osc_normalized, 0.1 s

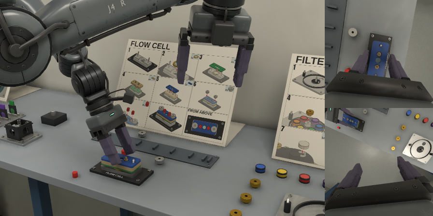R 398 -149 321, -6 21 -98, 97 -22 -10, 94. L 272 113 54, 29 -31 -91, -72 -69 0, 53. Base. Camera 124 -771 521, 26 90 -36, 96 -29 -3

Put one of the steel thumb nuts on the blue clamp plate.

[0.000, 0.000, 0.000, 0.000, 0.000, 0.000, -1.00, 0.029, 0.004, 0.059, -0.016, 0.070, 0.129, -0.13, 0.000, 0.000, 0.000]
